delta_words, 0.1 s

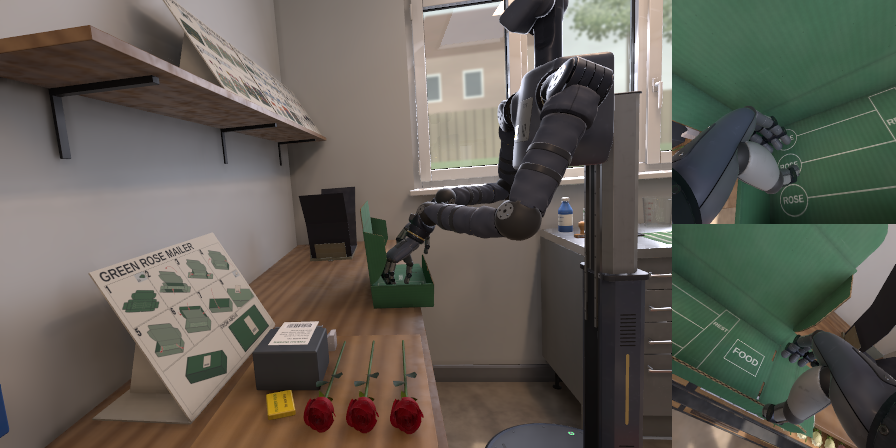R 264 301 1437, -11 99 1, -98 -11 14, 71, tips 15 4 124, 21 90 125, 4 90 125, -12 91 121, -28 94 107. L 164 337 1168, 4 100 5, 99 -4 11, 31, tips 15 -24 124, 21 -69 126, 4 -70 125, -13 -70 122, -27 -72 109. Base. Camera 393, -1 13 99, 100 8 0

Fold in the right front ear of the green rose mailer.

R right 12 down 9 away 38 tipaway 0 close 10t499500500i500499500m500499500r500500500l500498501 L down 20 away 1 cw 9 open 1t500500500i500500500m500500500r500500500l500500500 B500500500
